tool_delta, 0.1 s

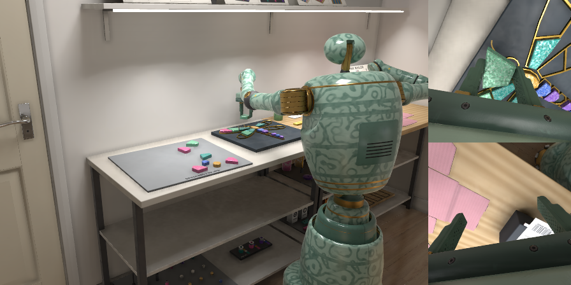R 834 485 2002, 0 100 0, -19 0 -98, 110. L 180 549 2081, 1 100 0, 87 0 -49, 45. Base. Camera 638, 0 32 95, 100 0 0

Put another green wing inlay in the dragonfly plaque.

L500500500500500500496 B500498500
